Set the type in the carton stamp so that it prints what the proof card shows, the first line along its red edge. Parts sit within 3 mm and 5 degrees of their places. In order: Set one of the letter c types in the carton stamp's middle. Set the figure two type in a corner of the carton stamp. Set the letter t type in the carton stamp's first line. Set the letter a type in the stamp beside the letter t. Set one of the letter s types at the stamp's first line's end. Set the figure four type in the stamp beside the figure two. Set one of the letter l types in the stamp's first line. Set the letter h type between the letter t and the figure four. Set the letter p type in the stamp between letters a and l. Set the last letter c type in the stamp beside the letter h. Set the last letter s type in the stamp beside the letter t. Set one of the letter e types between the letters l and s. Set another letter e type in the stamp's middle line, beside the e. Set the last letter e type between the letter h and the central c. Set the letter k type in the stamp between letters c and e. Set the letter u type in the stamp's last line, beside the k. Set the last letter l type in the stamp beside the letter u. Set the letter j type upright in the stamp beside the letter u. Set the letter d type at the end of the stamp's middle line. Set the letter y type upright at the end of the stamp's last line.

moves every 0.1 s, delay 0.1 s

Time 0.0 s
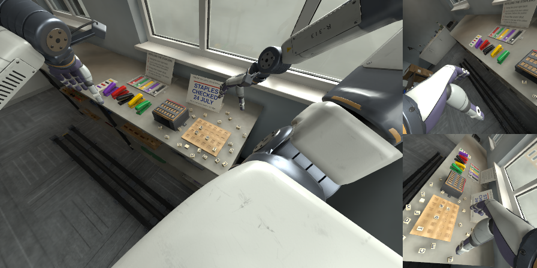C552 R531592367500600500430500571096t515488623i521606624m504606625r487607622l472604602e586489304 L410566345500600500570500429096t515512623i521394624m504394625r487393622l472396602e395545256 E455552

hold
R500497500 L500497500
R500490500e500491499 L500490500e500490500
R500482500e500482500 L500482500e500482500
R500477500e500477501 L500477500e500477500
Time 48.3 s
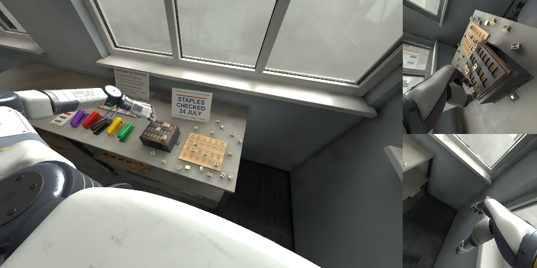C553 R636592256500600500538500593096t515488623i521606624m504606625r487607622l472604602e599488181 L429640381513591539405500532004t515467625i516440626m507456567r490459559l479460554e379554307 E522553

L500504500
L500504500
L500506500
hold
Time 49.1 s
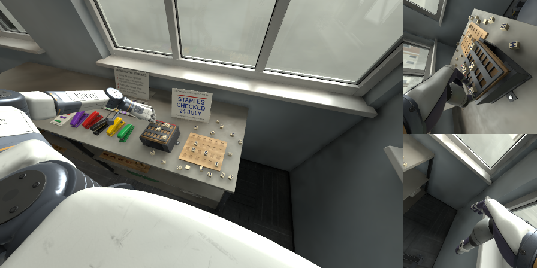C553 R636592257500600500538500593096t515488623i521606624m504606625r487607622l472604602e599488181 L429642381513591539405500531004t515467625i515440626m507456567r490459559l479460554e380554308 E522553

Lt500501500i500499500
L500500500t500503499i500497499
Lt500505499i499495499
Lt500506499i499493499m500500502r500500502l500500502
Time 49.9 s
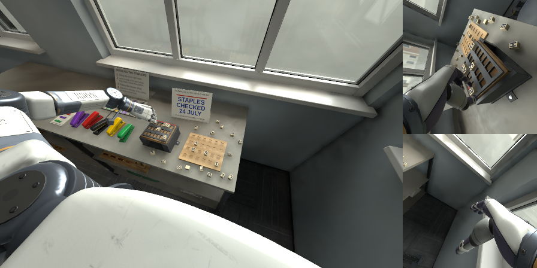C553 R636592257500600500538500593096t515488623i521606624m504606625r487607622l472604602e599488181 L429642381513591539405500531014t515473624i515433626m507455570r490459563l478460557e380554308 E522553

L500497500t500499500i500501500m499500502r500500502
L500488499r500500502
L504479497499503500500m500500502l500501501
L520478486498510501500
L537484474497516501500m500500501
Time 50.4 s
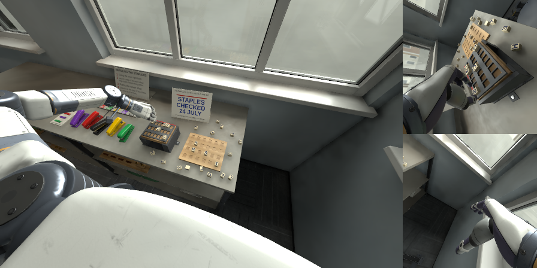C553 R636592256500600500538500593096t515488623i521606624m504606625r487607622l472604602e600488181 L429638380514591538406500533013t515472624i515434626m506456572r490459566l478460559e379553306 E522553

L549493466496522502500m500501501l501501501
L553501463495527503500e515498521
L554507463494530504500e524496531
L555509462494532505500
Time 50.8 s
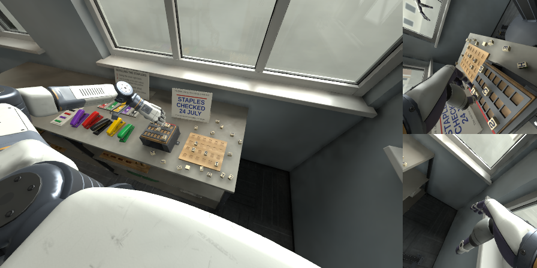C553 R636592257500600500538500593096t515488623i521606624m504606625r487607622l472604602e600488181 L447634367520594528419500559012t515472624i515434626m506456574r490460566l479461560e381553310 E522553

L554511462495533506500
L554510462496534507500
L554510462496534507500e553502540
L555510462497535507500e562501539
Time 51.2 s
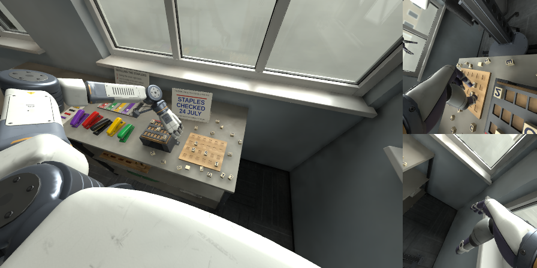C553 R636592256500600500538500593096t515488623i521606624m504606625r487607622l472604602e600488181 L470638351522597512455499589012t515472624i515434626m506456574r490460566l479461560e396553325 E522553

L556510463498535508500e571503536
L556510462499534508500e576505530
L556511461500533507500e582505523
L555511460501532507500e583508514
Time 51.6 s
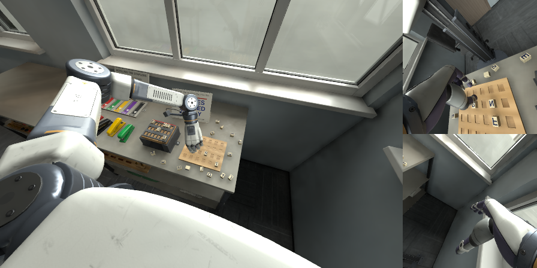C553 R636592256500600500538500593096t515488623i521606624m504606625r487607622l472604602e600488181 L492643335513599500503500600012t515472624i515434626m506456574r490460566l479461560e424554339 E522553

L554510461502529506500e583510505
L553512461502526505500e581511497
L547513466502522504500e570519490
L540513471502517503500e552523487
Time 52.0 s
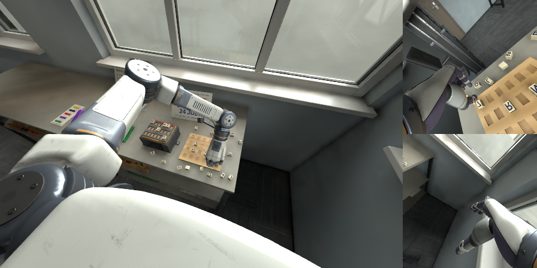C553 R636592256500600500538500593096t515488623i521606624m504606625r487607622l472604602e599488181 L514647319504600498544500590012t515472624i515434626m506456574r490460566l479461560e458558342 E522553

L526514482502510502500
L512516490501505501500
L503509498
L501504499
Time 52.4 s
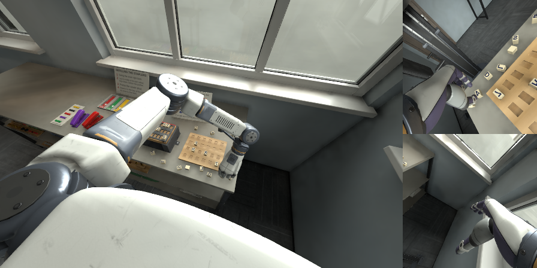C553 R636592257500600500538500593096t515488623i521606624m504606625r487607622l472604602e599488181 L525653310499600500559500581012t515472624i515434626m506456574r490460566l479461560e474566338 E522553

hold
L500500500
Lt500503500i500497500
L499505500
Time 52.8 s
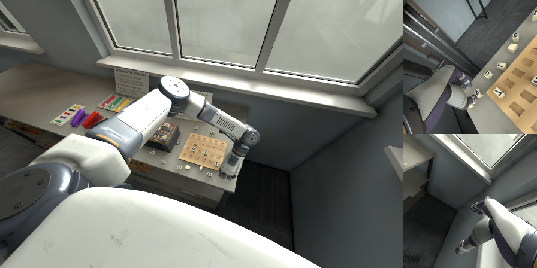C553 R636592256500600500538500593096t515488623i521606624m504606625r487607622l472604602e600488181 L526654310500600500559500581012t515472624i515434626m506456574r490460566l479461560e475566338 E522553

L499510500500499500500
L499515500
L500516500500499500500
L500515500
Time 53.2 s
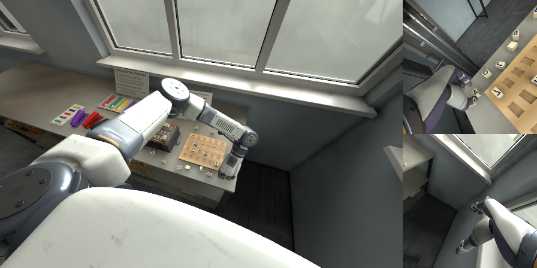C553 R636592256500600500538500593096t515488623i521606624m504606625r487607622l472604602e600488181 L526658310500600500558500581016t515475624i515431626m506456574r490460566l479461560e475569337 E522553

L500511500
hold
hold
hold
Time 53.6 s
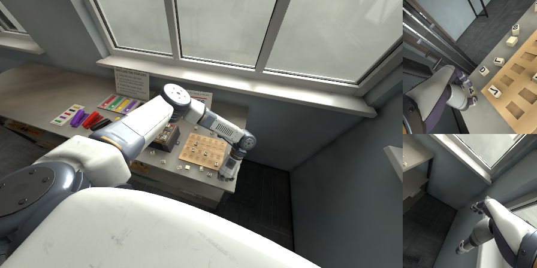C553 R636592257500600500538500593096t515488623i521606624m504606625r487607622l472604602e600488181 L525663310500600500558500582016t515475624i515431626m506456574r490460566l479461560e476572336 E522553

Lt500495500i500506500
hold
Li500506500
Lt500496500i500506500
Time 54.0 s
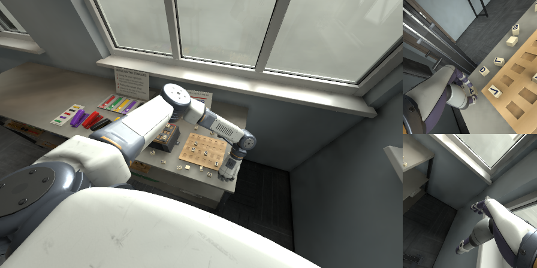C553 R636592256500600500538500593096t515488623i521606624m504606625r487607622l472604602e600488181 L526662310500600500558500582011t515472624i515435626m506456574r490460566l479461560e476572336 E522553

Lt501498500i501504499l500500499
Lt501495499i501506498m500500497r500500497l500500498
L499496500500498500500l501500497
L498487501500494500500t501492498i501507498m500500497r500500497e492489505
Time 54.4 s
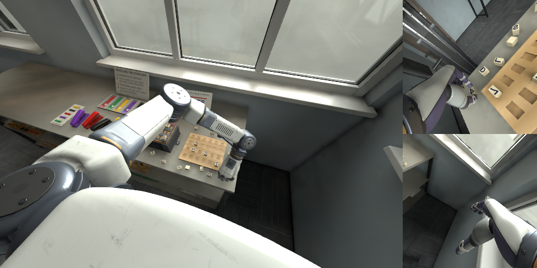C553 R636592256500600500538500593096t515488623i521606624m504606625r487607622l472604602e600488181 L526662310500600500558500582009t515471625i516438626m506456572r490460565l479461558e476572336 E522553

L490479507500485500500t500492498m500500497r500500497l501500497e476483511
L477475514500474500500t500493498m500500497r500500497e452479516
L467477519500464500500e434482515
L463480520500459500500m500500497r500499498l500499499e425485509
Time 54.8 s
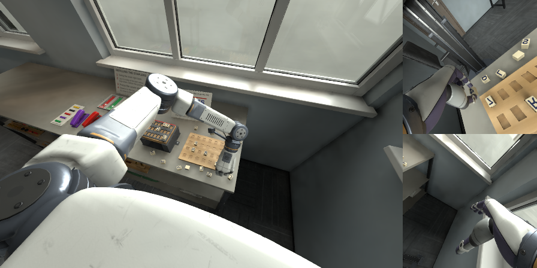C553 R636592257500600500538500593096t515488623i521606624m504606625r487607622l472604602e599488181 L521655313500600500540500592009t515471624i516438625m507456569r490460561l479461555e465566340 E522553

L463485520499457500500e424486502
L465488520499457500500e428485496
L467490519500457500500l500499499
L468491518500457500500
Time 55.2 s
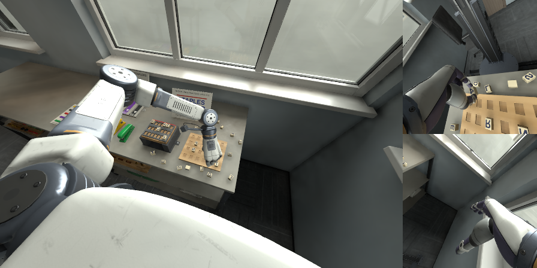C553 R636592256500600500538500593096t515488623i521606624m504606625r487607622l472604602e600488181 L505648322500600500473500596009t515471624i516438625m507456566r490459560l479460554e436560342 E522553

L468492517500457500500e437488479
L468492518500457500500e443486476
L469491517500457500500e446487472
L470492516500457500500e449492468
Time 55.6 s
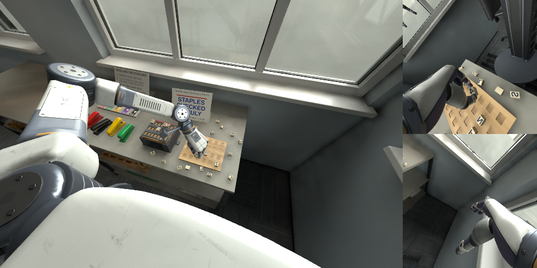C553 R636592256500600500538500593096t515488623i521606624m504606625r487607622l472604602e600488181 L492644329500600500422500563008t515470624i516438625m507456566r490459559l479459554e410555334 E522553

L470492517500457500500e451497464
L469492517500457500500e454499461
L469492517500457500500e461501461
L469492517500457500500e465503460
